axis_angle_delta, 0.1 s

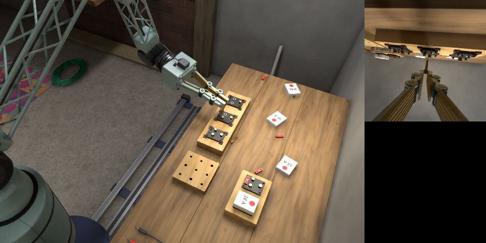R 666 -441 117, -14 -97 -21, 99 -15 1, 9. Base. Camera -80 -690 886, 58 32 -75, 48 -88 0

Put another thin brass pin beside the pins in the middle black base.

position: 1.1 -0.3 -1.3; rotation: -0.55 0.08 0.83 9.0; gripper: 0.0
base: 0.0 0.0 0.0
